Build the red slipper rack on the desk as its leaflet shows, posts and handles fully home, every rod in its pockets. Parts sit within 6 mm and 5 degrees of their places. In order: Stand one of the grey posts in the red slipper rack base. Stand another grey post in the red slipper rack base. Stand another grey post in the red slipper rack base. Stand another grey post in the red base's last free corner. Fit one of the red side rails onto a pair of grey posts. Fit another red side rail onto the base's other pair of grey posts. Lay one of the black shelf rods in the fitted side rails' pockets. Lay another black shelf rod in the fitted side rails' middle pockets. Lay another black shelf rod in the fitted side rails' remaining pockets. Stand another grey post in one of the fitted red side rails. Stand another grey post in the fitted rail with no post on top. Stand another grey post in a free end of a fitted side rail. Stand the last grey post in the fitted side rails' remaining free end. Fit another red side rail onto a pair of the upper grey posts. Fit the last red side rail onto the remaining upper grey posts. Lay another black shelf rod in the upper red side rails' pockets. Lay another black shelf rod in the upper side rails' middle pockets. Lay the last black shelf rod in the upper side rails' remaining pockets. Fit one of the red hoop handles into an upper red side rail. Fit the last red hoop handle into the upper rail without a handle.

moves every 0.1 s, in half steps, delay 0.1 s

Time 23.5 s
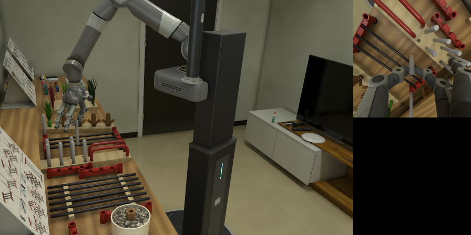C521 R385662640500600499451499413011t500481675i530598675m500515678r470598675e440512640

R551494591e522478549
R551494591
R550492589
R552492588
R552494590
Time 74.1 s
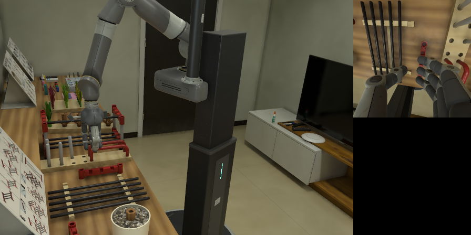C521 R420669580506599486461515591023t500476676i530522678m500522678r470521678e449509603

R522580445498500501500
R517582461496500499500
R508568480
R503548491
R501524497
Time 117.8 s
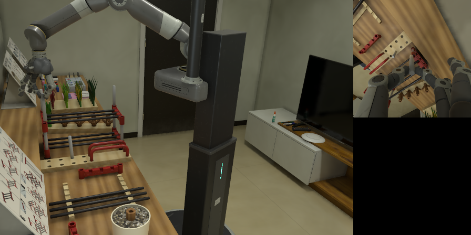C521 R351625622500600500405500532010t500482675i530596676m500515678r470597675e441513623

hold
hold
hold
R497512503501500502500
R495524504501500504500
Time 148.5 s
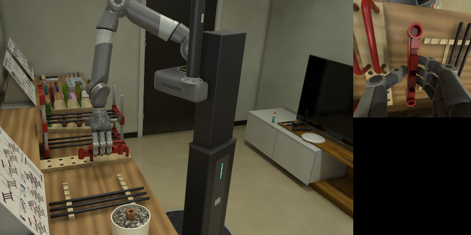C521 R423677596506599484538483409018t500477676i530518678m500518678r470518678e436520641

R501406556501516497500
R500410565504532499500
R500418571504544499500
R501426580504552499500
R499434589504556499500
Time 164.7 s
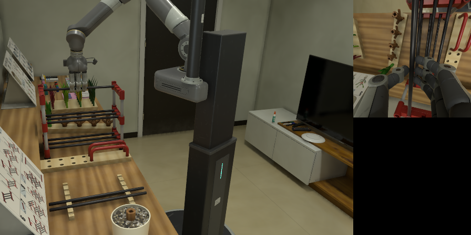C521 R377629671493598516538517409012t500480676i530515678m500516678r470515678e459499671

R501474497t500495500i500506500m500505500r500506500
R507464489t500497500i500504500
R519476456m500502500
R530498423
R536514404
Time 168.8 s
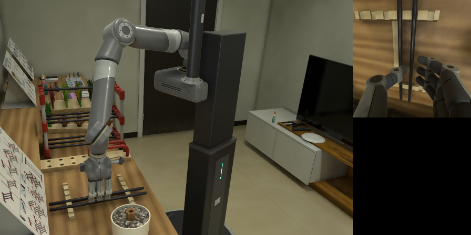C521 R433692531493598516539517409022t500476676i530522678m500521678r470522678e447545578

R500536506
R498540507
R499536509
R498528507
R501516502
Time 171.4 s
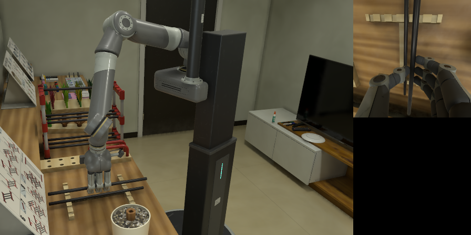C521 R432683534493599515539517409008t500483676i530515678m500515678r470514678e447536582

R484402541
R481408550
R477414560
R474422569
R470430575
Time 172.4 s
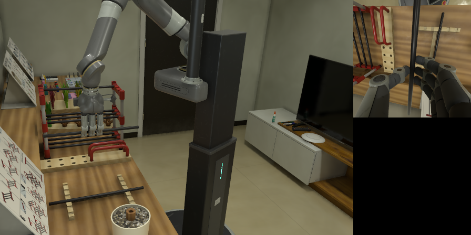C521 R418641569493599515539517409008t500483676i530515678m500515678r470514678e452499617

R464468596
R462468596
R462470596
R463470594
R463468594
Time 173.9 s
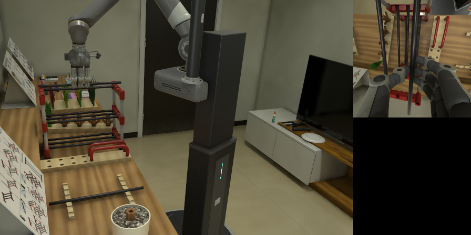C521 R387615648493599515539517409008t500483676i530515678m500515678r470514678e467487660

R481524550
R492534520
R499524503
R501508497
hold
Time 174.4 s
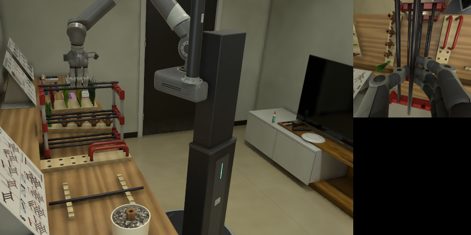C521 R382620660493599515539517409008t500483676i530515678m500515678r470514678e464492665

hold
R500512500
R501524502500498500500
R503528501
R501524502
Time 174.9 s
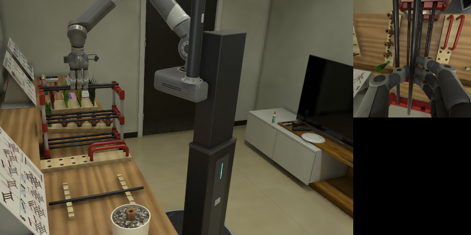C521 R382623660493599516539517410008t500483676i530515678m500515678r470514678e462493666

R500524500
R502522499
R502514499
hold
hold
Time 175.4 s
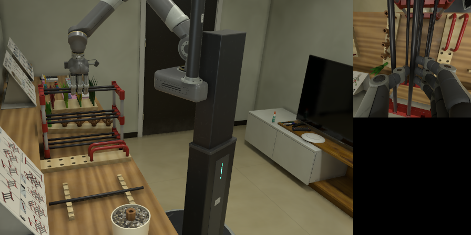C521 R382629660493599516540517410008t500483676i530515678m500515677r470514678e460495666

hold
Rt500507498i500496499m500497500r500495498
R500502500t500502500i500499500m500499500r500498500
R500500500t500499500i500501500m500501500r500501500
Rt500498500i500502500m500502500r500502500
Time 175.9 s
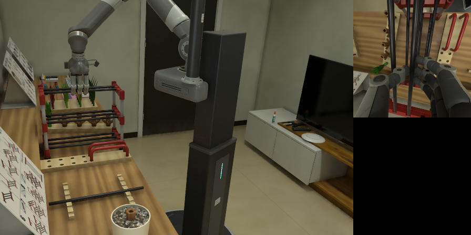C521 R382629660493598516540517410010t500482676i530515678m500515678r470515679e460496666

R500496500t500497500i500503500m500504500r500504500
R500490500t500496500i500504500m500505500r500505500
R502476499t500495500i500504500r500506500
R504466492i500503500
R515478462
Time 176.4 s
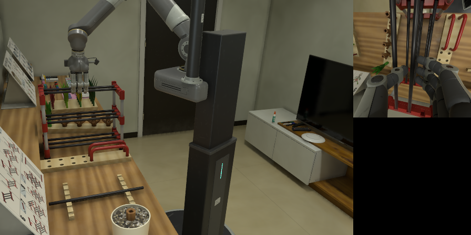C521 R382625659493598516539517410020t500477676i530520678m500521678r470521679e461494666

R527500428i500501500m500501500
R534514409r500500499
R537522406
R537524406
R539524405
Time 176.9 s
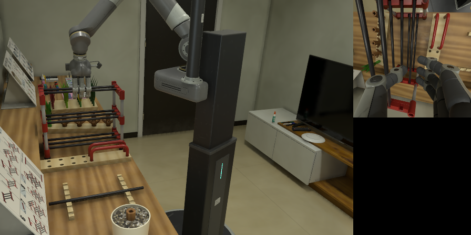C521 R390627639493598516540518410023t500476676i530521678m500522678r470522678e462490657

R539524405
R537524406e483508459
R537524406e480512458
R537524406
R539524405
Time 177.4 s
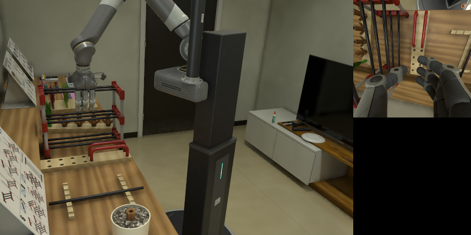C521 R401634613493598516539518410023t500476676i530522678m500522678r470522678e457492645

R539524405
R537524406
R537524406500502500500
R537524406
R537524406
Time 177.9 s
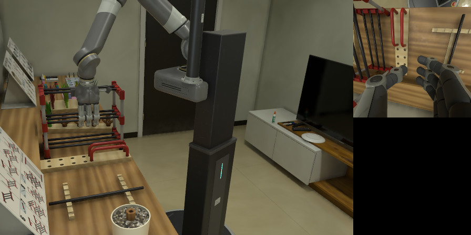C521 R411640586493598517539518410023t500476676i530522678m500522678r470522678e453496629

R537524406
R537526408
R537530408
R537534408
R533544414
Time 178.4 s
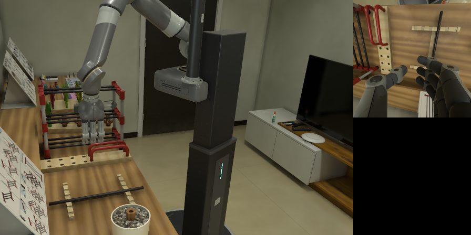C521 R422648560493598517539518410023t500476676i530522678m500522678r470522678e450504611

R531556421
R526570433
R523580442
R516590459
R511596475e484578463
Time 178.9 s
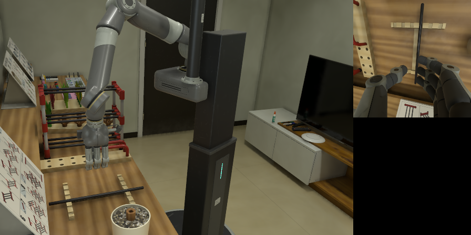C521 R429667541493598517539518410023t500476676i530522678m500522678r470522678e447520592

R503598491
R498594501
R497574505
R498548507
R498522507498500501500
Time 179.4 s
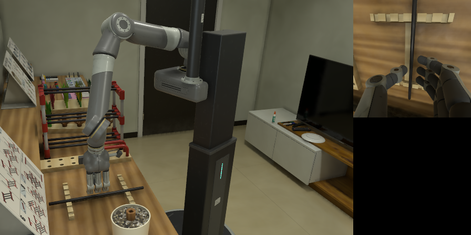C521 R430690540493598517539518410023t500476676i530522678m500522678r470522678e444540584

R499506503
hold
hold
R501510502
R499524504
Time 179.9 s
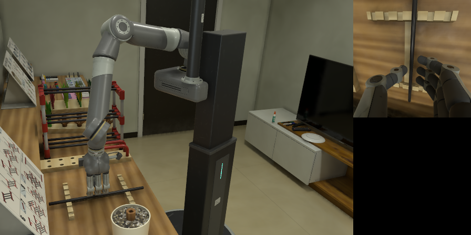C521 R429692540493598516539518409023t500476676i530522678m500522678r470522678e444542583

R498536507
R496540508
R498538507
R497528505
R501514504
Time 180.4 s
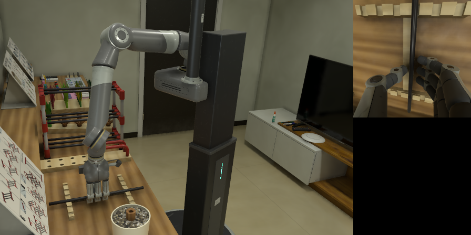C521 R429702542493598516538518409023t500476676i530522678m500522678r470522678e443550582

R500504500
R500500500
hold
Rt500505499i500495500m500496500r500497500
Rt500506499m500495500r500496500
Rt500506500i500495500m500495500
Rt500505500i500494500m500495500r500496500
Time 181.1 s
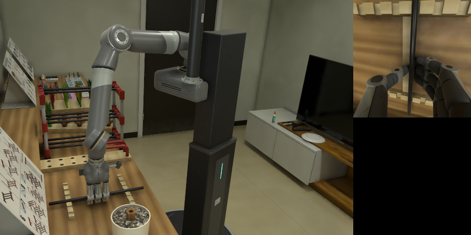C521 R429703542493598516539518409017t500479676i530518678m500519678r470520678e443551582

Rt500505500i500495500m500495500r500496500
Rt500501500i500499500m500495500r500496501
Rt500500499m500500499r500496500
Rt500503499i500497499m500498499r500500499
Rt500508498i500495499m500497499r500499499
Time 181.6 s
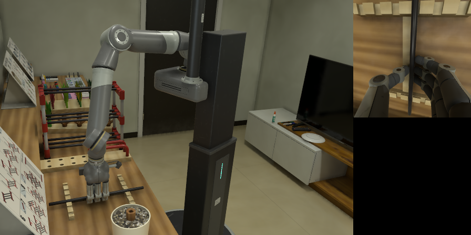C521 R429703542493598516538518409010t500481676i530515679m500515679r470515679e443551582

Rt500511496i500494498m500495499r500498499
R500496500t500511496i500494498m500494498r500496499
R500480500i500493497r500495498
R500458500
R499430504
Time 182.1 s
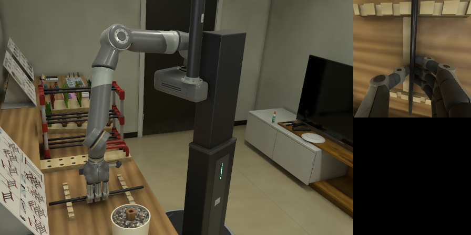C521 R429702542493598516538518409008t500483676i530514679m500515678r470515678e443550582

R499410509
R494398515
R491396524
R487398532
R484402541e505424561
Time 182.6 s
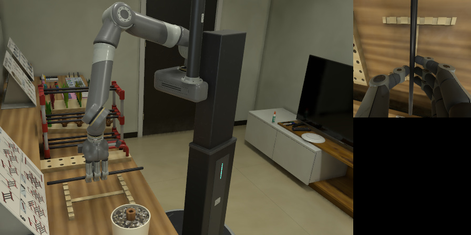C521 R428678545493599516539517409008t500483676i530514678m500514678r470515678e444529590

R483408550
R479412559
R475420565
R472428574
R469436579
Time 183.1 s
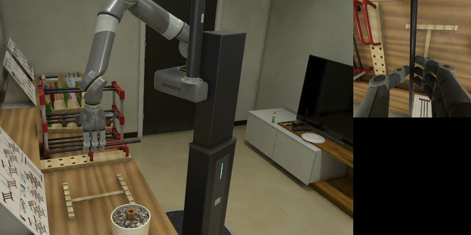C521 R422653559493599515539517409008t500483676i530514678m500514678r470515678e448508607

R466444585
R466452589
R465458591
R465462593
R464464596
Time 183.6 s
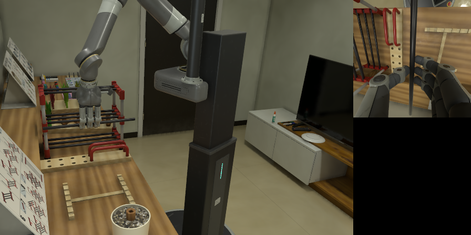C521 R413638583493599516539517409008t500483676i530514678m500514678r470515678e454495626

R464466596
R463466594
R463468594
R464466596
R464466596
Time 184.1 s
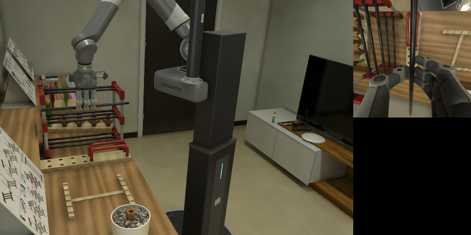C521 R403628609493599516539517409008t500483676i530514678m500514678r470515678e460489642

R463466594
R465466593
R463466594
R465468593
R467476586
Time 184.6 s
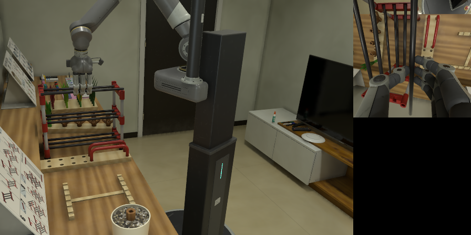C521 R393619635493599516539517409008t500483676i530514678m500514678r470515678e466486654

R478502555
R489524525
R496522506
hold
hold
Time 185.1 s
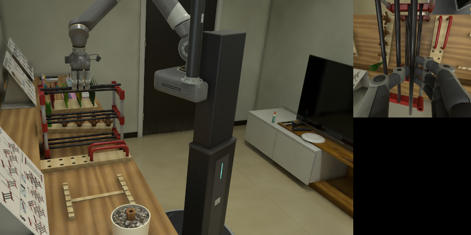C521 R387620648493599516539517409008t500483676i530514678m500514678r470515678e465489660

hold
R498512501500502500500
R497526503500504500500
R499528503
R501526502499502503500
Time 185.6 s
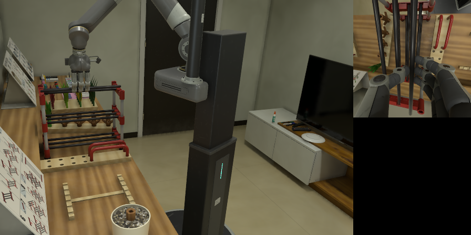C521 R387623648493598516537517409008t500483676i530514678m500514678r470515678e463490660

R503524501
R500524500500500500500
R500514500
R500504500
hold
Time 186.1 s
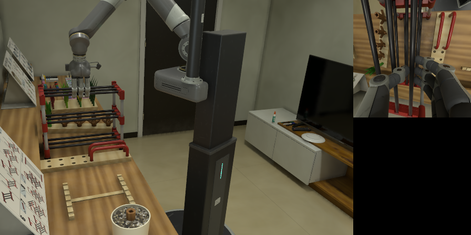C521 R387629648493598516536517408008t500483676i530514678m500514678r470515678e460493660

hold
hold
R500502500t500505498i500497499m500497499r500498499
Rt500499500i500499500m500499500r500499500
R500502500t500499500i500502500m500502500r500501500
R500500500t500498500i500503500m500503500r500503500
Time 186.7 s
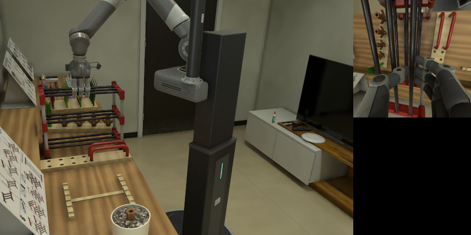C521 R387629648493598516536517408009t500482676i530514678m500514678r470515678e460493660

R500496500t500497500i500504500m500504500r500505500
R500490500t500492500i500509500m500508500r500508500
R500476500t500493500r500506500
R502460499
R517440494e539468502
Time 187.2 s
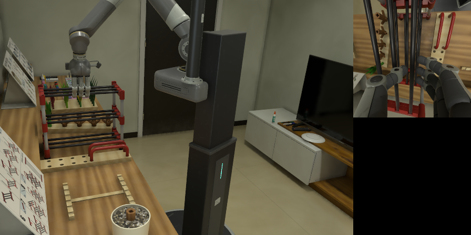C521 R387626648493598516536517409023t500475676i530522678m500522678r470523678e461491660

R536430488497500499500e554458499
R562448478495500497500
R582480469492500496500
R588514465490500495500
R582542469489500493500
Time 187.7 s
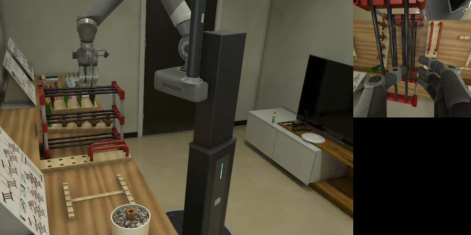C521 R400613643494599513537514408027t500473676i530524678m500524678r470524678e476481658

R570566477489498493500
R555580480487498494500
R541590484487500494500
R532596489487500494500
R525600492487498494500
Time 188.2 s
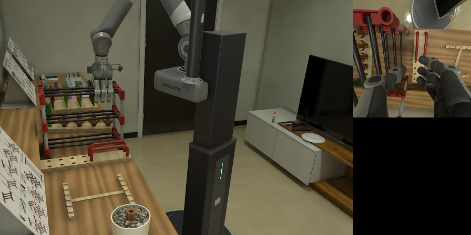C521 R417631637499600502538503407027t500473676i530524678m500524678r470524678e472484662

R517600494488498495500
R511600496489500497500
R510600499489500497500
R506596500491498497500
R503590501493498498500
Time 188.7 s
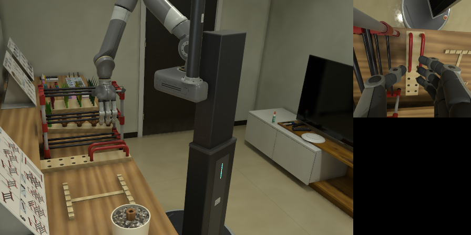C521 R422659635504600491538490408027t500473676i530524678m500524678r470524678e455503669

R501570502496500499500
R502546499
R502522499
hold
hold
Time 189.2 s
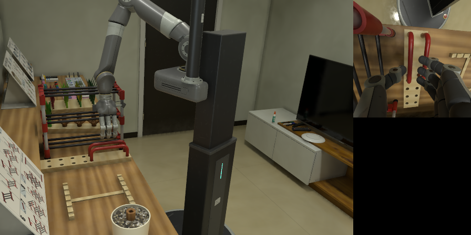C521 R423676635506599487539486409027t500473676i530524678m500524678r470524678e445516671

hold
R500512500
R500524500
R500536500
R500540500
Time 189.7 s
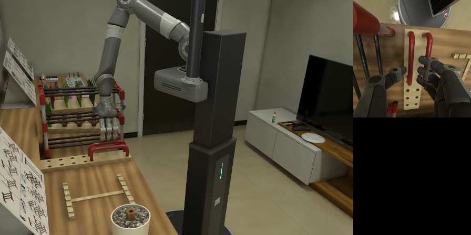C521 R422680635506599487539486409027t500473676i530524678m500524678r470524678e444518670

R502538499
R500528500
R502514499
R501504502
hold
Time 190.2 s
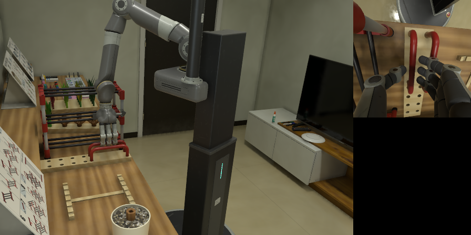C521 R423687635506599487539486409027t500473676i530524678m500524678r470524678e440525668

R500500500
Rt500505500i500495500m500495500r500497501
Rt500506500i500494500r500496501
Rt500506500i500494500m500495500r500495500
Rt500506500i500494500m500494500r500494500
Rt500506500i500494500m500495500r500494500
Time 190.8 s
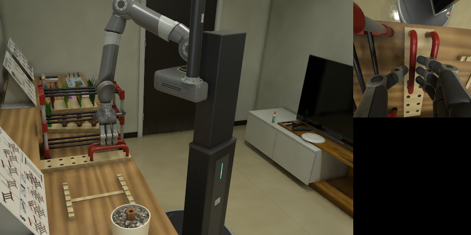C521 R423687635505599487539486409018t500478676i530519678m500519678r470520679e440525667

Rt500503500i500494500m500494500r500494500
Rt500502499i500498499m500498499r500498499
Rt500507497i500497498m500497498r500497498
Rt500512495i500495497m500496498r500496498
Rt500514495i500493498m500494498r500494498
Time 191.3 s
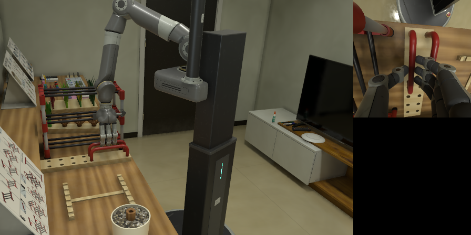C521 R423687635505599487539486409013t500480677i530516679m500516678r470516678e440525667

R500496500i500493498
R500476500t500513495m500493498
R500452500
R498424501
R496404501
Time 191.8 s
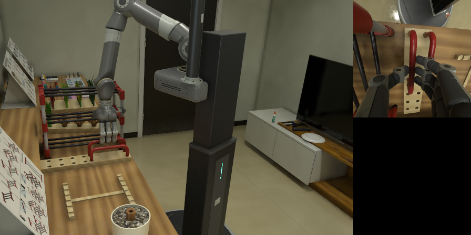C521 R423682635505599488539486409011t500482676i530516679m500516678r470516678e442521669

R494394502
R490390501
R484390501
R479392500
R471396501
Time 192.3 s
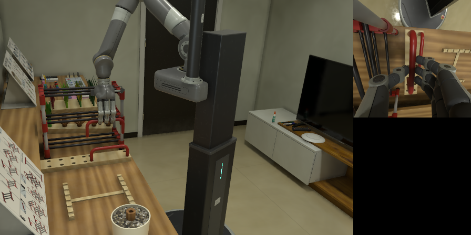C521 R420654635505599488539487409011t500482676i530516679m500516678r470516678e459501675

R463396502
R456398502
R449402504
R441408505
R432414505499504498500
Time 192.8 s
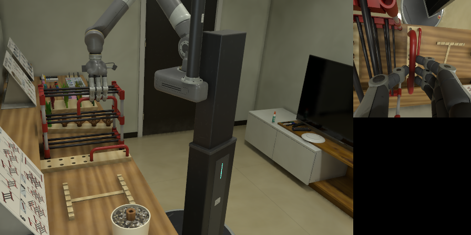C521 R410626636505599488539487409011t500482676i530516679m500516678r470516678e472490675

R423420504502522499500
R417428504502544499500
R411436506504558499500
R406444508504566501500
R401452505504572501500
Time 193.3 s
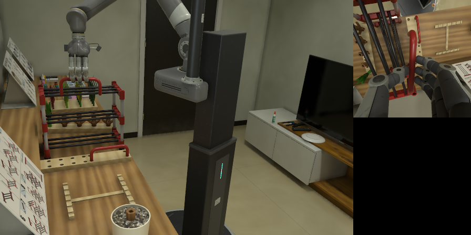C521 R389604637503599488511488401011t500482676i530516679m500516678r470516678e470489670

R399460506503574501500
R397468506503574503500
R396474509501576504500
R395480507499574504500
R395488507499570504500
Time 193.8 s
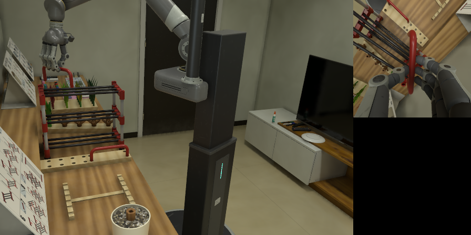C521 R360594639495600492444490418011t500482676i530516679m500516678r470516678e457496660

R399506507499564504500
R411526506497556505500
R447540505497536505500
R480542504499518504500
R499524503
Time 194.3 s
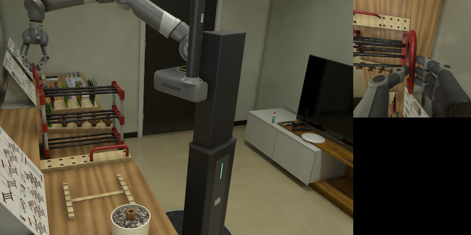C521 R336598640490599494410488459011t500482676i530516679m500516678r470516678e441513652

hold
hold
R513504506
R523508513499500503500
R526514515
